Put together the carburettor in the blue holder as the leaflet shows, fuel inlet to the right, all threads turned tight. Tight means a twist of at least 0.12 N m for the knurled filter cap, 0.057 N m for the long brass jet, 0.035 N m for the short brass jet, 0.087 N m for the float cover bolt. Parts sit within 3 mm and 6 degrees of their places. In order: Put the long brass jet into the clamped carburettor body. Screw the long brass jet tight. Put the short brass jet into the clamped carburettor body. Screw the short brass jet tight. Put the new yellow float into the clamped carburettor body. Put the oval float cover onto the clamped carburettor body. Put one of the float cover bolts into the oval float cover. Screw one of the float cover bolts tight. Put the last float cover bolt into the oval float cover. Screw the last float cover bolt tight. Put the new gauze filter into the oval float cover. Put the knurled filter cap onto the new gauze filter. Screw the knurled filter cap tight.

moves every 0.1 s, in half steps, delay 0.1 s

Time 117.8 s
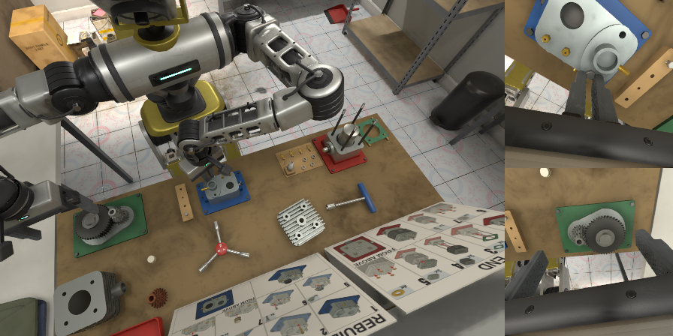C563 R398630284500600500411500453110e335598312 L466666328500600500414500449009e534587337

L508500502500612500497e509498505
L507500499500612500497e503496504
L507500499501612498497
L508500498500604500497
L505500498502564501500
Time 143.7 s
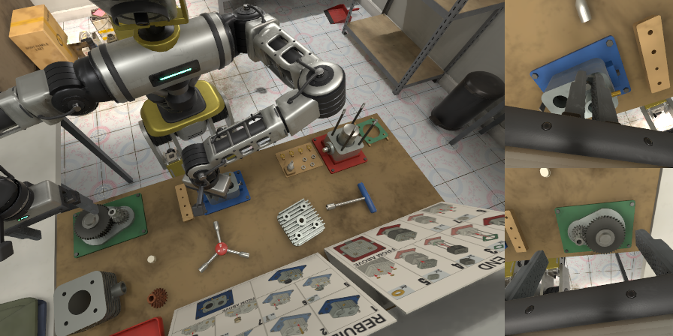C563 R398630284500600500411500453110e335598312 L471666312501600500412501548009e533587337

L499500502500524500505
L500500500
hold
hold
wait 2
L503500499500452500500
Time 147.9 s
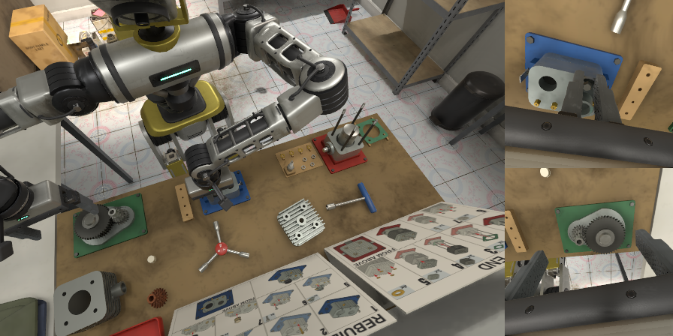C563 R398630284500600500411500453110e335598312 L473666312500600500411500454014e535585338

L504500505500388500500e499486502
L503500506500396500494
L502500505500434500500
hold
L500500500500496500496
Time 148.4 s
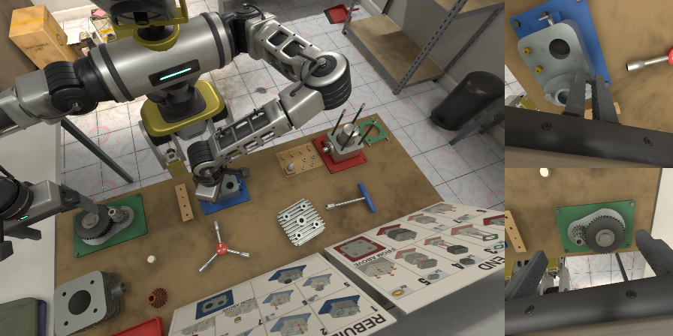C563 R398630284500600500411500453110e335598312 L474666313500600500483500402010e535583339

hold
hold
L500500500500508500500
L499500497500548500500
L498500495502588501500
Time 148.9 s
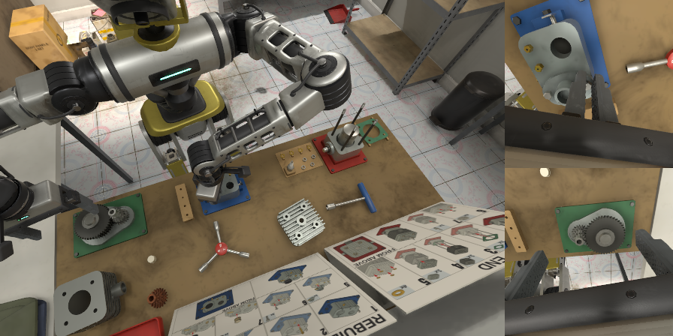C563 R398630284500600500411500453110e335598312 L474666313500600500477500403009e535584339

L497500494502608501500e497508496
L494500494500612500500
L494500494498612499500
L493500496500612500500e493504496
L492500498500612500500e495500497
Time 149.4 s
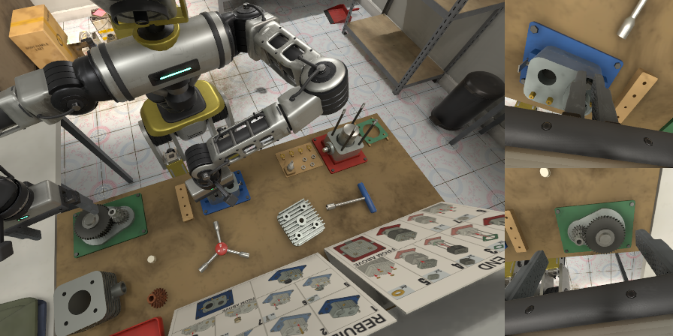C563 R398630284500600500411500453110e335598312 L473666312500600500409500458009e535586338

L493500501500612500500e499508497
L493500501499612502500
L494500503500604500500e496502498
L496500503500564500500
L500500500500524500510
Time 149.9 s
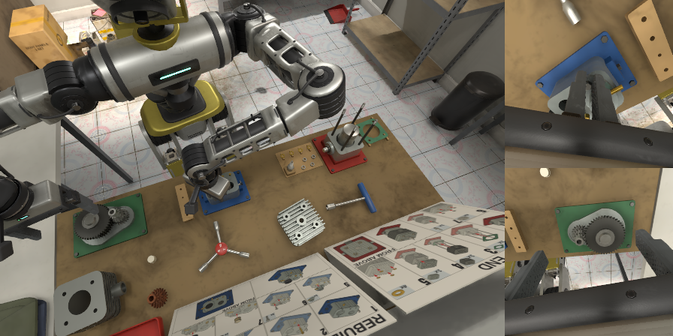C563 R398630284500600500412500453110e335598312 L471666312500600500417500556009e534587337

L500500500500504500505
hold
hold
hold
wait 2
L504500497500454500500
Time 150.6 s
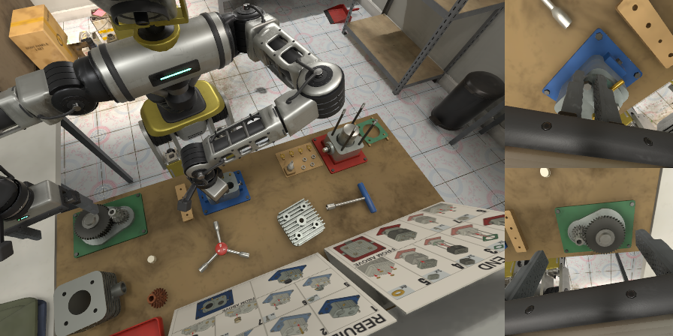C563 R398630284500600500411500453110e335598312 L471666312501600500423501564014e533587337

L506500497500406500500
L508500498499388502500e503492504
L507500499500388500500
L506498501500390500500
L506500501500388500500e501490503
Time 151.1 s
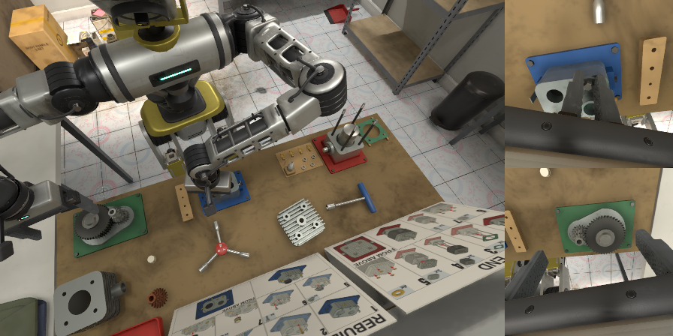C563 R398630284500600500411500453110e335598312 L472666312500600500401500483014e535586338

L507500504500388500500
L506500506500388500500
L503500506500388500500
L503500506500396500494e499488502
L503500504500436500500
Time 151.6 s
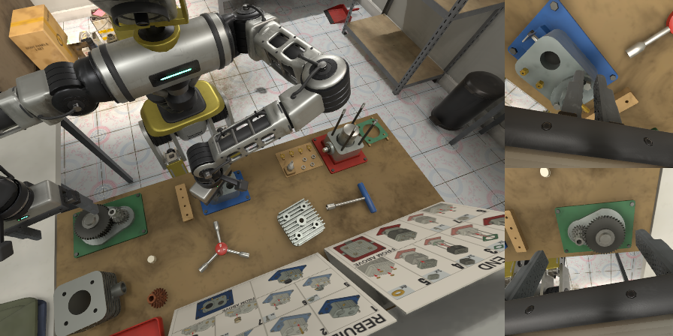C563 R398630284500600500411500453110e335598312 L474666313500600500455500410014e535585339

L500500500500476500496
hold
L498500499500508500497
L497500496500548500497
L497500494500590500497
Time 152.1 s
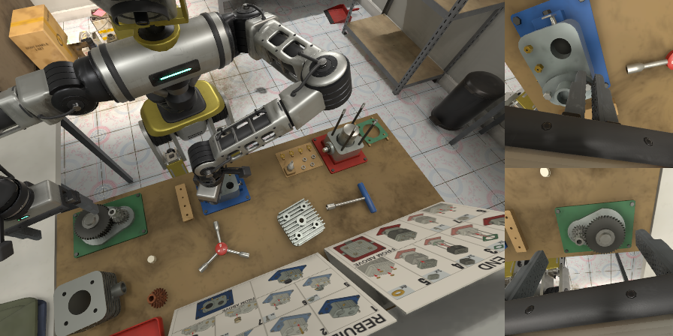C563 R398630284500600500411500453110e335598312 L474666313500600500477500403009e535584339

L495500493500608500497e497508496
L494500494500612500497e497506496
L493500496500612500497e497508496
L492500498500612500497e493504496
L491500500500612500497
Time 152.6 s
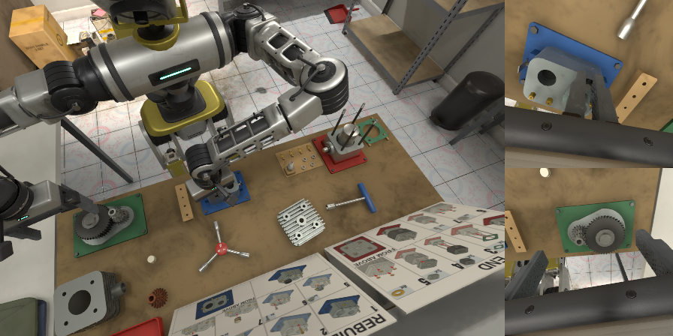C563 R398630284500600500411500453110e335598312 L473666312500600500409500458009e535586338

L493500501500612500497
L494500503500612500500
L494500503502604501500e496502498
L496500503502566501500
L499500502500524500510
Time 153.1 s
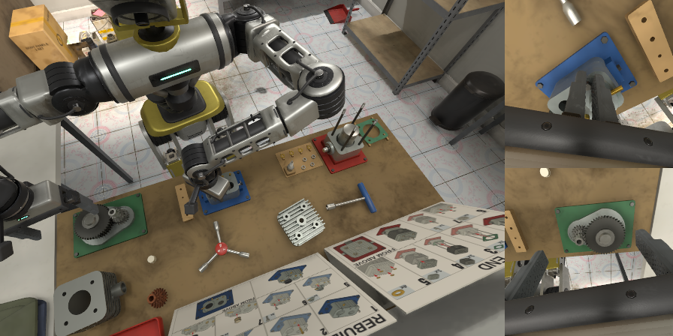C563 R398630284500600500411500453110e335598312 L470666312500600500421500561009e533587337

L502500501500504500505
hold
hold
L500500500500490500500
L503500499500452500500
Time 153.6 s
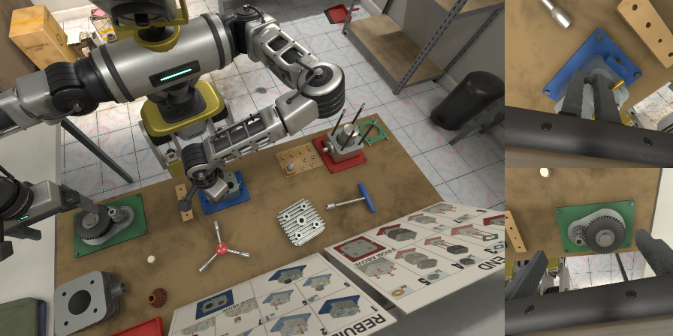C563 R398630284500600500411500453110e335598312 L471666312500600500423500564014e534587337

L506500497500412500500
L506500497500392500500e505494503
L507500499500388500500
L506500501498388499500e499486502
L508500502500388500500
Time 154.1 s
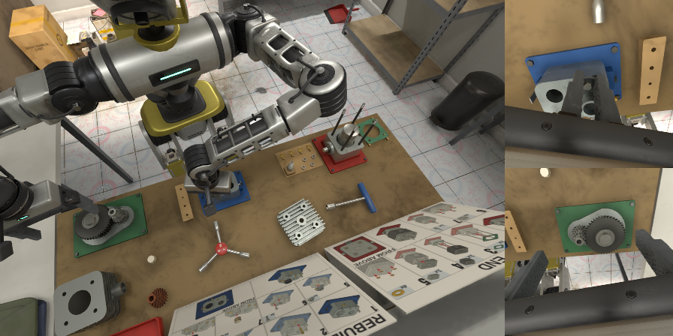C563 R398630284500600500411500453110e335598312 L472666312500600500401500483014e535586338

L507498504500390500500
L506500506500388500500e503492504
L503500506500388500500e501490503
L502500505500396500494
L503500504501434498500
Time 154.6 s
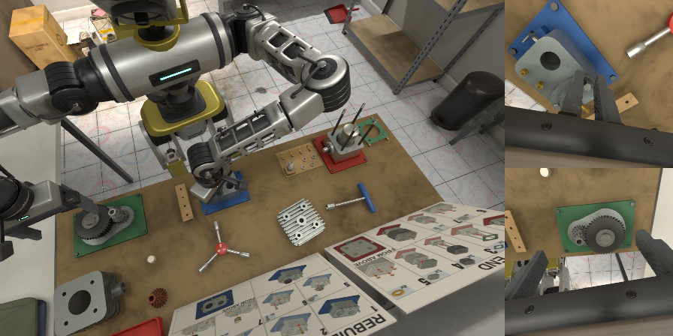C563 R398630284500600500411500453110e335598312 L474666313500600500455500411014e535584339

hold
L500500500500498500496
hold
hold
L500500500500508500500
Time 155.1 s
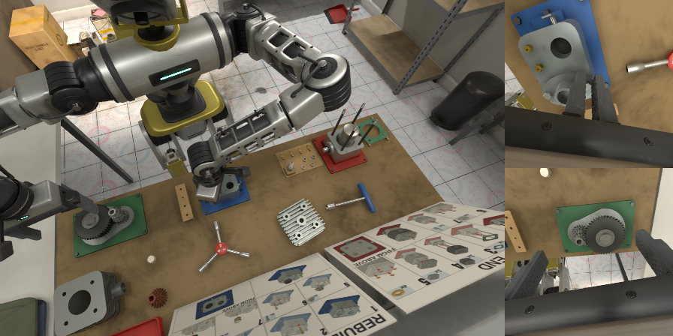C563 R398630284500600500411500453110e335598312 L474666313500600500483500402009e535584339

L499500497500546500500e498498499
L498500495500588500500
L497500494500608500500
L494500494500610500500e499510497
L494500494500612500500e493502496
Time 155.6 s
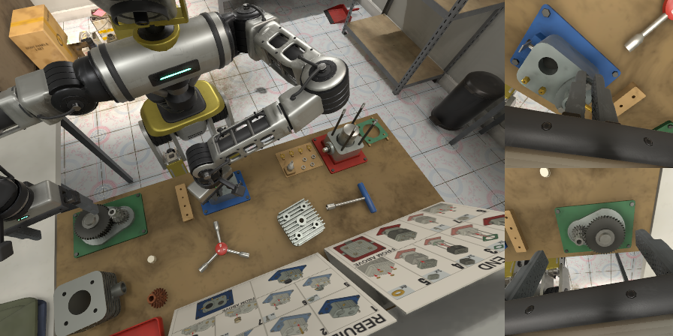C563 R398630284500600500411500453110e335598312 L473666312500600500420500440009e535586338

L493500496500612500500e493502496
L494500499500612500500e499510497
L493500501500612500500
L493500501500612500500e495502497
L494500503502604501500
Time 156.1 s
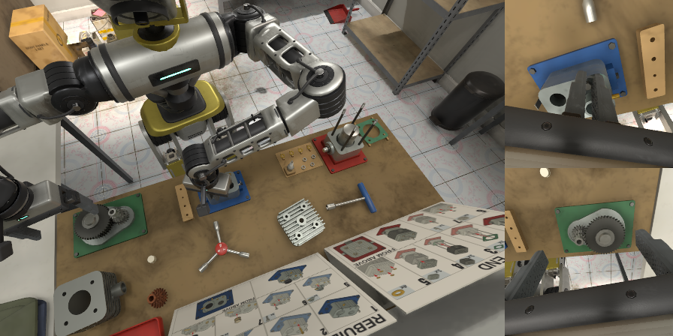C563 R398630284500600500411500453110e335598312 L471666312500600500404500530009e534587338

L496500503502564501500
L500500500500524500510
L500500500500504500505
hold
hold
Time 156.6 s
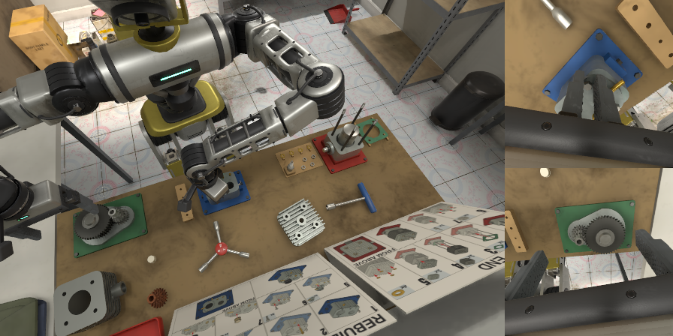C563 R398630284500600500411500453110e335598312 L471666312500600500423500564014e534588337

hold
L500500500
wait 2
L503500499500454500500
L506500497500408500500e504494502
L508500498500390500500
L507500499498388499500
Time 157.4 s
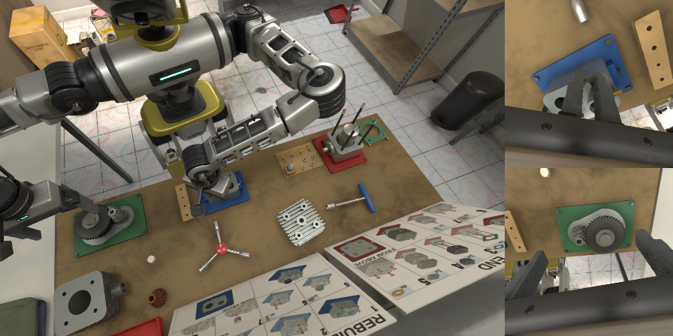C563 R398630284500600500411500453110e335598312 L472666311500600501401500515014e534587338

L506500501498388499500e503490504
L506500501500388500500
L507500504500388500500
L506500506500388500500e503488504
L506500506500388500500e503486504
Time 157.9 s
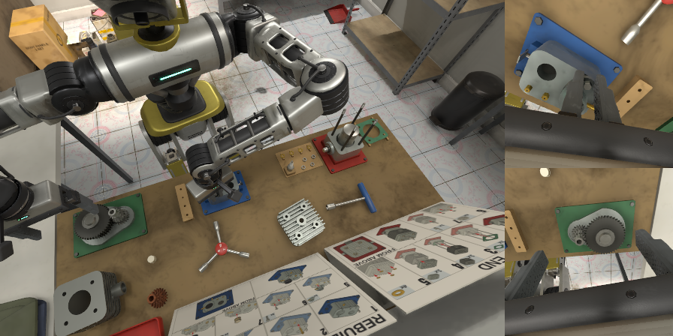C563 R398630284500600500411500453110e335598312 L473666312500600500430500429014e535586338

L502500505500396500494e499488502
L502500505500434500500
L499500502500476500496
hold
L498500499500508500497
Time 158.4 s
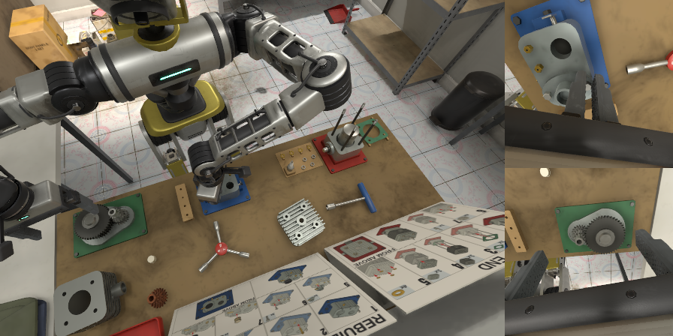C563 R398630284500600500411500453110e335598312 L474666313500600500483500401009e535583339

L497500496500548500497
L497500494500590500497
L495500493500608500500e499510497
L494500494500612500497e495502497
L493500496500612500497
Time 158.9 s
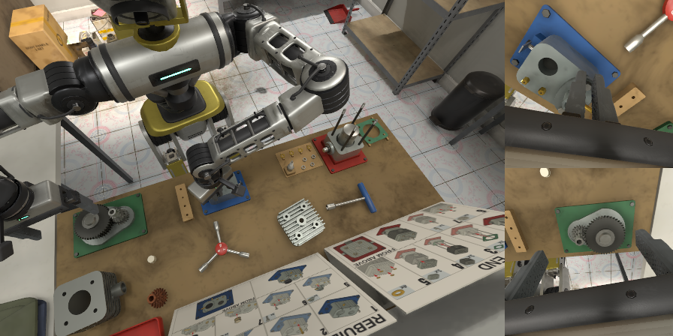C563 R398630284500600500411500453110e335598312 L473666312500600500420500440009e535585338

L492500498500612500497
L491500500502612501500e496508495
L493500501502612501497e499506497
L494500503500612500500
L494500503500604500497
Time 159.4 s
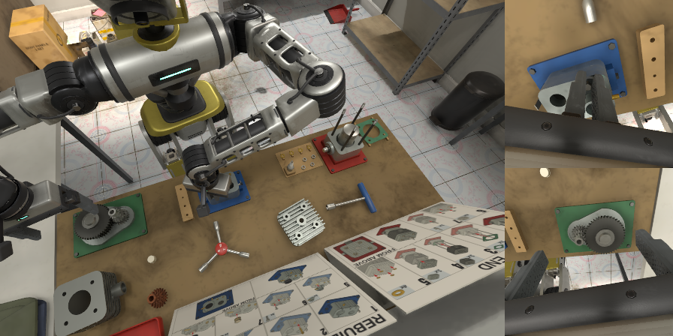C563 R398630284500600500411500453110e335598312 L471666311500600500408500539009e534588337

L496500503500564500497e498500499
L499500502500524500505
hold
L503500499502492501500
L504500497500452500500
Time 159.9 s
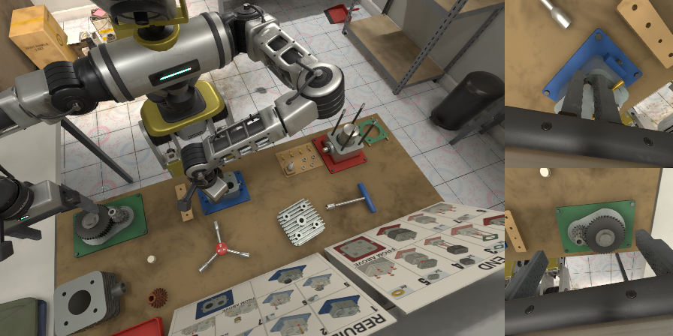C563 R398630284500600500411500453110e335598312 L470666312501600500423500564014e534588337

L506500497500410500500e505496503
L505500498500392500500
L507500499500388500500e503490504
L506500501500388500500
L508498502500388500500
